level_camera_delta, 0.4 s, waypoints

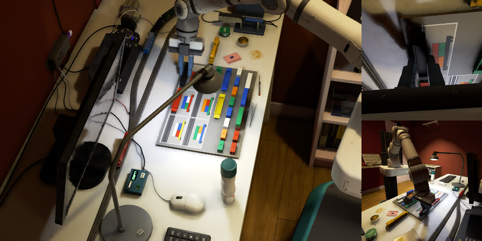R -37 1393 1458, -7 95 -30, 97 0 -23, 19. Base. Camera 1421, -3 75 66, 100 4 0

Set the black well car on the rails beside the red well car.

R501501499500500500497
